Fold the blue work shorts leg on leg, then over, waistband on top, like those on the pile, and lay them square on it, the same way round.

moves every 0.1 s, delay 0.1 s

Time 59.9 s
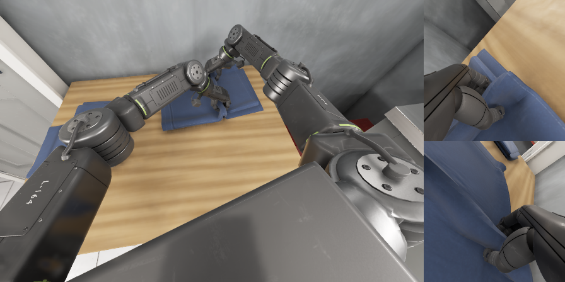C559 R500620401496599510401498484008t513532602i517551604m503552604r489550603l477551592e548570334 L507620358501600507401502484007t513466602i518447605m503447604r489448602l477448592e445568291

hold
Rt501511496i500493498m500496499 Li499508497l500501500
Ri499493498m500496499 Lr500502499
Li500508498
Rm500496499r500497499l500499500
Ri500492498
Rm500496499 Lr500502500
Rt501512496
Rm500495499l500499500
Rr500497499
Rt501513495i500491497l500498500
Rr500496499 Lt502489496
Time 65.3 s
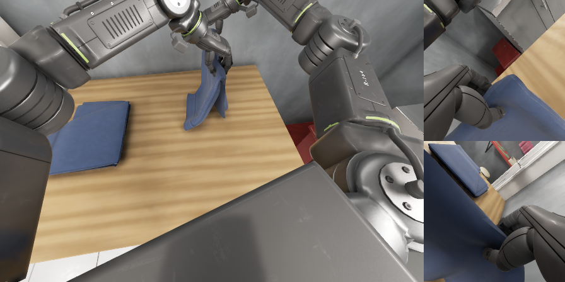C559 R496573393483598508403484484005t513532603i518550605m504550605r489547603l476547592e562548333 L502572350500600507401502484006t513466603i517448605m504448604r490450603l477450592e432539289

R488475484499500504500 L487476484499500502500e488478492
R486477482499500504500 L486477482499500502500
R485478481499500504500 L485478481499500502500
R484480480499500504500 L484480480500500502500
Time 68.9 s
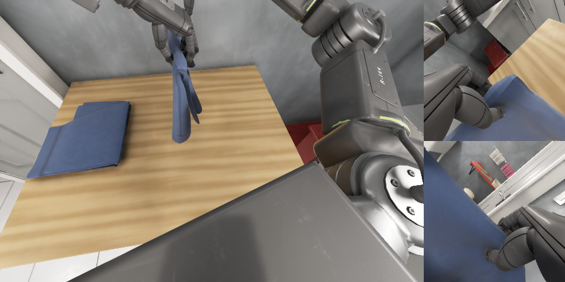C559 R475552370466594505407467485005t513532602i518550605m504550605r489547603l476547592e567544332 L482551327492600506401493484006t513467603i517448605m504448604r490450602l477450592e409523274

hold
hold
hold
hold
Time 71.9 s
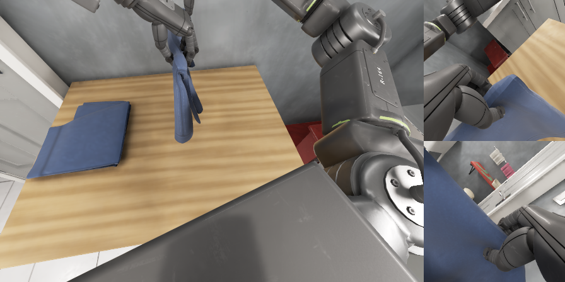C559 R475552370466594505407467485005t513532602i518550605m504550605r489547603l476547592e567544332 L482551327492600506401493484006t513467603i517448605m504448604r490450602l477450592e409523274

hold
L499498498
R500494499 L499494498
R500486499e497487501 L499486498e502490500
R499477498e496479501 L500477498e502481501
R499470497e496472501 L500470498e502474501
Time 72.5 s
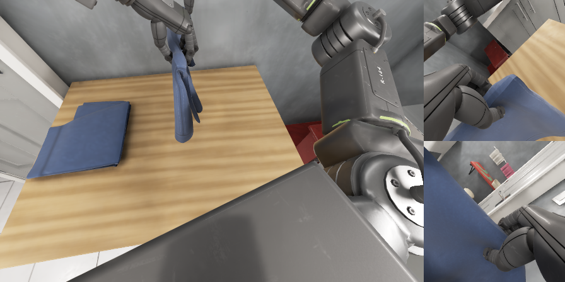C559 R475550370466594505407467485005t513532602i518550605m504550605r489547603l476547592e566542332 L482550327492600506401493484006t513467603i517448605m504448604r490450602l477450592e409521274

R500470497e497472501 L500469498e501473501
R500471498e497472501 L500471498e501473501
R500475499e498475501 L500476498e500475501
R499483499e498481501 L499484498e499481501
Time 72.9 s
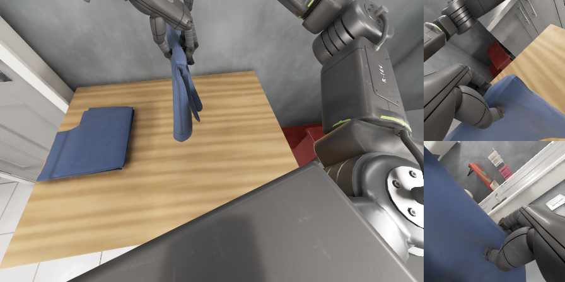C559 R475550370466594505407467485005t513532602i518550605m504550605r489547603l476547592e566541332 L482549327492600506401493484006t513467603i517448605m504448604r490450602l477450592e409521274

hold
hold
hold
hold
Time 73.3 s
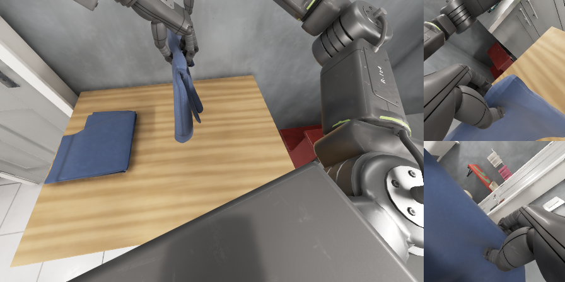C559 R475551370466594505407467485005t513532602i518550605m504550605r489547603l476547592e566543332 L482551327492600506401493484006t513467603i517448605m504448604r490450602l477450592e409523274

R500498498 L500498498
hold
B502505503
B506516509
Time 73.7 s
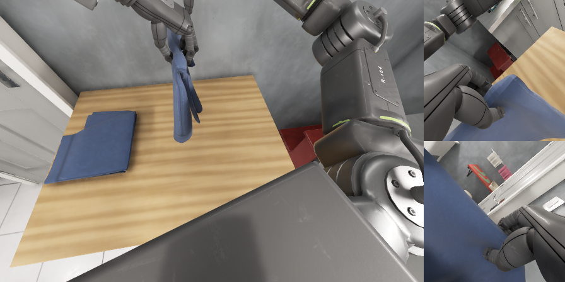C559 R475551370466594505407467485005t513532602i518550605m504550605r489547603l476547592e565543332 L482551327492600506401493484006t513467603i517448605m504448604r490450602l477450592e408522274

B510530517
B514542525
B517551530
B519554531
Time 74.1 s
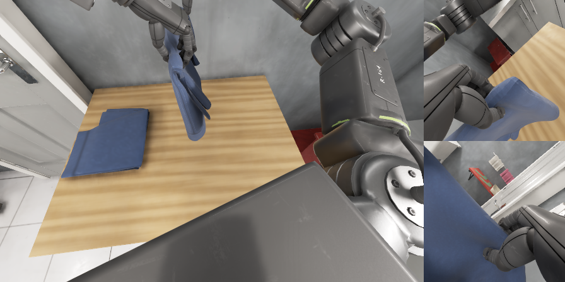C559 R473551370466594505407467485005t514532602i518550605m504550605r489547603l476547592e564543332 L480551326492600506402493484006t513467603i517448604m504448604r490450602l477450592e406523273

B518553530
R505498499500500500500 B516547528
R505498498 B513538523
B509526516
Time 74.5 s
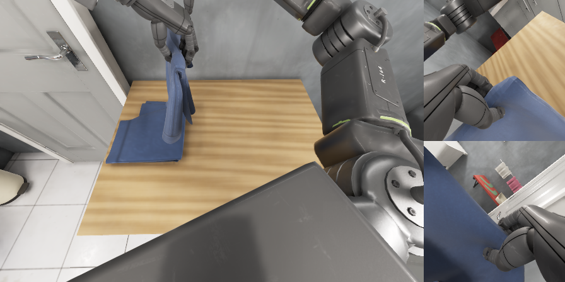C559 R475551370467594505407468485005t514532603i518550605m504550605r489547603l476547592e568543332 L482551327493600506401494484006t513467603i517448604m504448604r490450602l477450592e410522274

B504512507
hold
hold
B500500500
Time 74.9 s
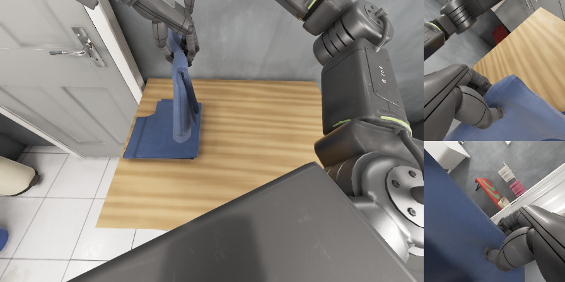C559 R475551370467594505406468485005t514532603i518550605m504550605r489547603l476547592e569543332 L482551327493600506401494484006t513467603i517448605m504448604r490450602l477450592e411522274

hold
hold
hold
L501499498
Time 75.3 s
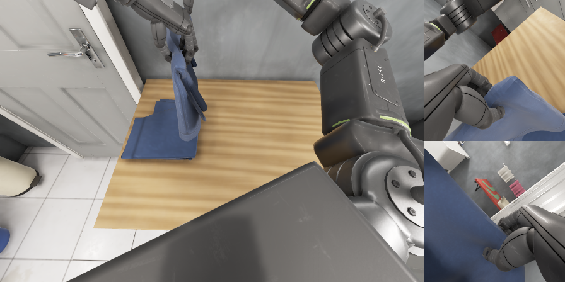C559 R475551370467594505407468485005t514532603i518550605m504550605r489547603l476547592e567543332 L482551327493600506401494484006t513467603i517448604m504448604r490450602l477450592e409522274

R502499498
hold
hold
hold
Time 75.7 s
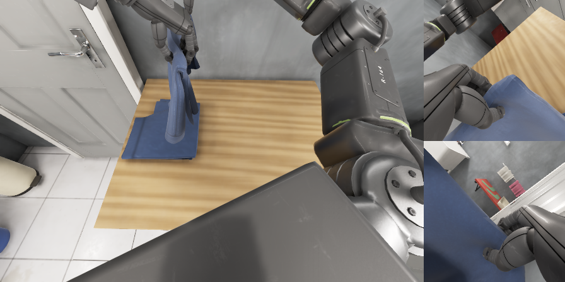C559 R475551370466594505407468485005t514532603i518550605m504550605r489547603l476547592e566543332 L482551327492600506401493484006t513467603i517448604m504448604r490450602l477450592e409522274

hold
hold
hold
hold
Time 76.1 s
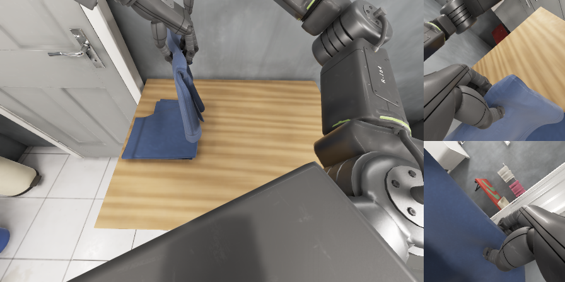C559 R475551370467594505407468485005t514532603i518550605m504550605r489547603l476547592e566543332 L482551327492600506401493484006t513467603i517448604m504448604r490450602l477450592e409522274

hold
hold
hold
hold
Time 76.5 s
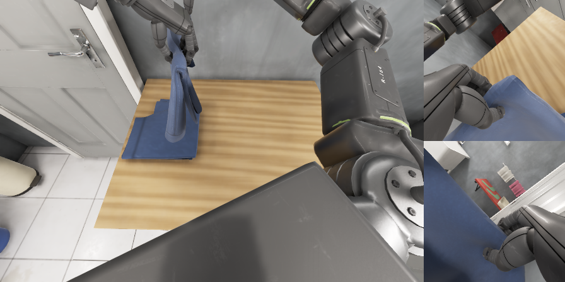C559 R475551370467594505407468485005t514532603i518550605m504550605r489547603l476547592e566543332 L482551327492600506401493484006t513467603i517448604m504448604r490450602l477450592e409522274

hold
hold
hold
hold
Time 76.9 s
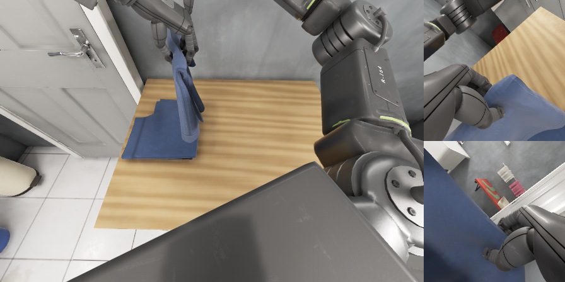C559 R475551370467594505407468485005t514532603i518550605m504550605r489547603l476547592e566543332 L482551327492600506401493484006t513467603i517448604m504448604r490450602l477450592e409522274

hold
hold
hold
hold
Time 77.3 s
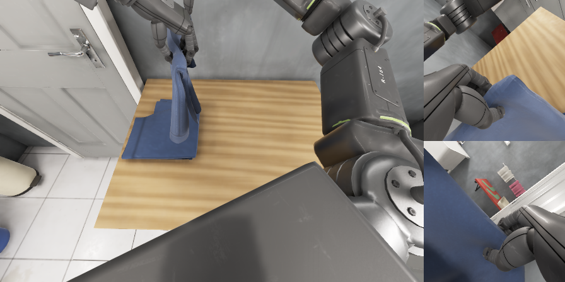C559 R475551370467594505407468485005t514532603i518550605m504550605r489547603l476547592e566543332 L482551327492600506401493484006t513467603i517448604m504448604r490450602l477450592e409522274

hold
hold
hold
hold
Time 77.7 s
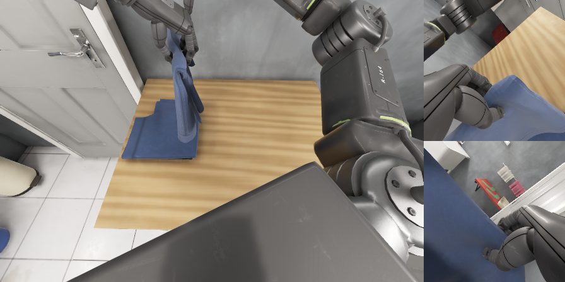C559 R475551370467594505407468485005t514532603i518550605m504550605r489547603l476547592e566543332 L482551327492600506401493484006t513467603i517448604m504448604r490450602l477450592e409522274

hold
hold
hold
hold
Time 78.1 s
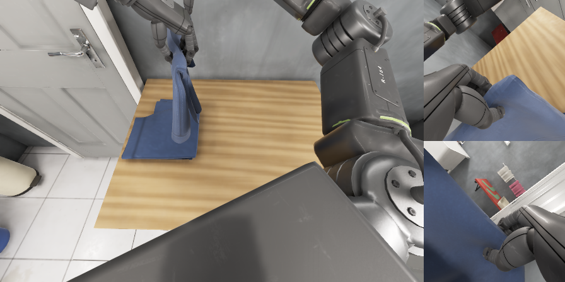C559 R475551370467594505407468485005t514532603i518550605m504550605r489547603l476547592e566543332 L482551327492600506401493484006t513467603i517448604m504448604r490450602l477450592e409522274

hold
hold
R495499498500501501500 L494500498
R490501497500501502500 L489501497500501500500e494499495
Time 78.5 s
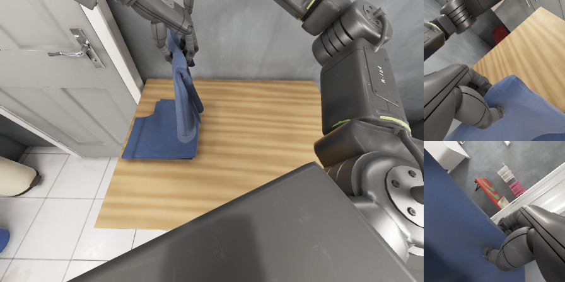C559 R475551370467594505407468485005t514532603i518550605m504550605r489547603l476547592e566543332 L482551327492600506401493484006t513467603i517448604m504448604r490450602l477450592e409522274

R485502497500502503500 L483502497500502501500e492496492
R483503497500503503500 L480502497500503501500e491497492
R481503497500503504500 L478502496500503501500e490501493
R480503497500503504500 L477503496500503501500e488504493
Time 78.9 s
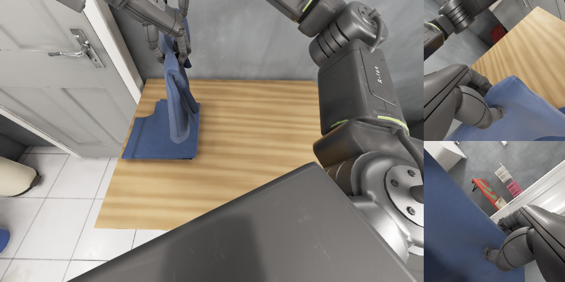C559 R470552369464593506407465487005t514532603i518550605m504550605r489547603l476547592e564544333 L476552326492600506401493486006t513467603i517448604m504448604r490450602l477450592e405522271

R478504497500504505500 L475504496500503501500e488502491
R476504496500504505500 L473503497500503501500e489498489
R475504496500504506500 L472503496500504502500e489499489
R474504496500504506500 L470503496500504502500e488502490
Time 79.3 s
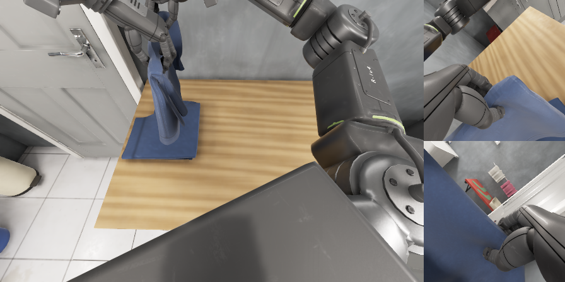C559 R463554369460591507409460491005t514532602i518550605m504550605r489547603l476547592e562545333 L469553326491599506401492490006t513467603i517448604m504448604r490450602l477450592e402522268

R473504496500504506500 L469504496500504502500e488501489
R472505496500505506500 L468504496500504502500e489499488
R472505496499505506500 L468504496500504502500e490499488
R471504496500505506500 L467504496500504502500e490498487
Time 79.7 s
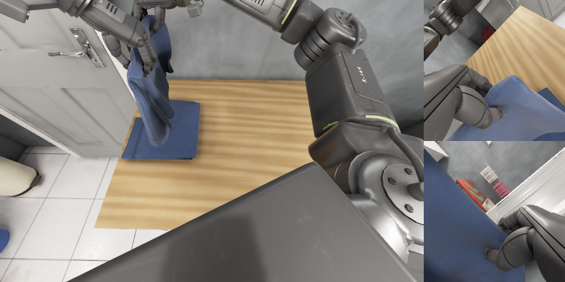C559 R454555368454589509411455495005t514532602i518550605m504550605r489547603l476547592e558546334 L459555325490599506401490494006t513467603i517448604m504448604r490450602l477450592e398522264

R471504496500504506500 L466504496500504502500e491497488
R469504496500503506500 L466504496500504502500e492495487
R469504497500502505500 L466504496500503502500e493495488
R469504497500501505500 L465504496500502502500e493497489
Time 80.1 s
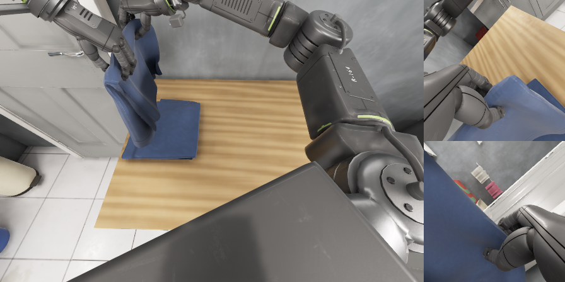C559 R443557368448585510414448500005t514532602i518550605m504550605r489547603l476547592e551548335 L446557324488599507401488500006t513467603i517448604m504448604r490450602l477450592e394520258

R470504497500501504500 L466503497500501503500e495496490
R470504496500500504500 L466504497e496495491
R471505497501500504500 L467504497500500503500e496497491
R472506497501500504500 L468505497500500503500e495499492
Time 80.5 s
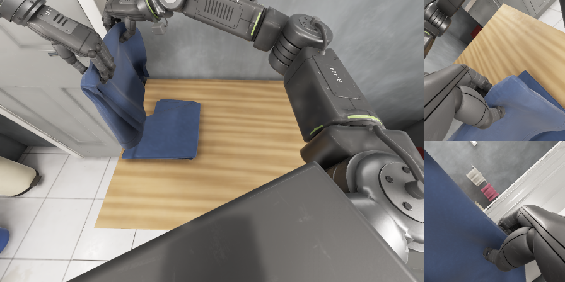C559 R432559367445583510417444501005t514532602i518550605m504550605r489547603l476547592e542549336 L434558324486599507401485501006t513467603i517448604m504448604r490450602l477450592e392519254

R473507498501501504500 L470506497500500503500t501488495e496500494
R475508498500501504500 L471507497500500503500e497499495
R477509498500500504500 L473509498500500503500e498499496
R479509498 L475510498500500503500e498500497
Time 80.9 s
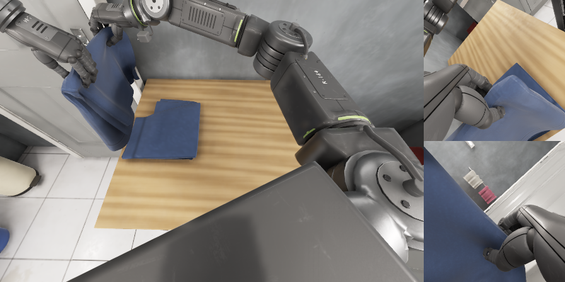C559 R424561367442581511419441501005t514532602i518550605m504550605r489547603l476547592e536551335 L425560323483598507401483501006t513467603i517448604m504448604r490450602l477450592e391519252

R480510498500500503500 L478511498500500503500e498501498
R482511498 L480511498500500504500e498503499
R483511498501501503500 L482511499500500504500e498504500
R485511498 L483512499500500504500e498505501
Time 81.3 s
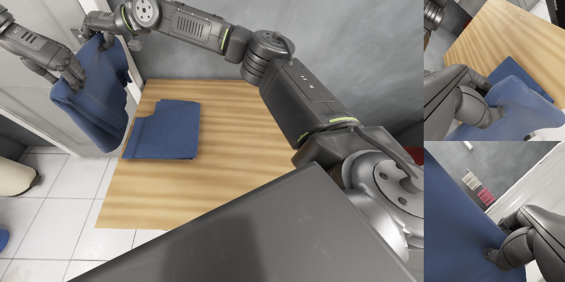C559 R417565367439579510421439501005t514532602i518550605m504550605r489547603l476547592e529555334 L417564323480598507402480501006t513467603i517448604m504448604r490450602l477450592e390519250

R487510499 L485511499500500503500
R490508499500500502500 L488510499500500503500
R494505498 L492506499
R498502499
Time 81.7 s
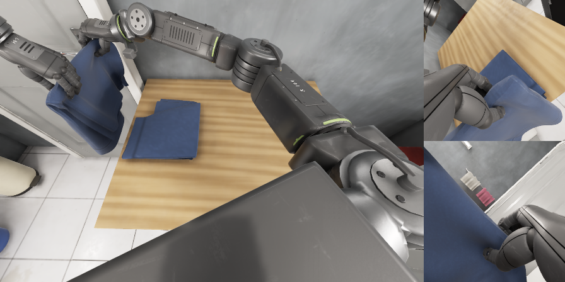C559 R411569367437577511422437501005t514532602i518550605m504550605r489547603l476547592e523559332 L410569323476597507403476501006t513467603i517448604m504448604r490450602l477450592e389521250

hold
hold
hold
hold
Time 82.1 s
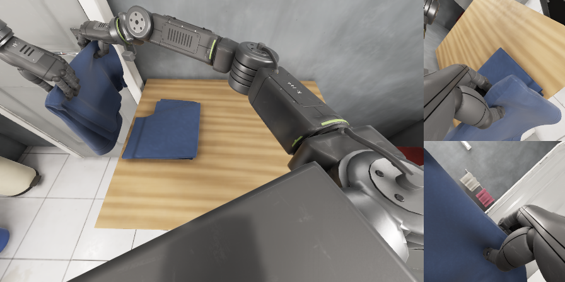C559 R410569367437577511423437501005t514532602i518550605m504550605r489547603l476547592e523559332 L410569323475597507403475501006t513467603i517448604m504448604r490450602l477450592e388521250

L502499499
R503498499 L503499500
R503498500
L503498499
